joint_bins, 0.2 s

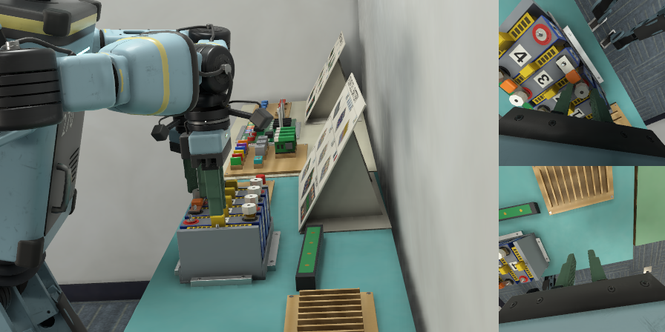R joints 124 70 -110 124 93 -85 -121, 376 -330 208, 0 -2 -100, -10 -99 2, 24. L joints 100 17 -97 118 -98 85 137, 322 15 134, 0 0 -100, -58 81 0, 33. Torso joints 484. Base. Camera 440 -1474 572, -1 97 -26, 100 -1 -9

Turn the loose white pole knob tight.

128 128 128 128 128 128 128 56 126 128 130 128 127 130 162 46 128 128 128 128
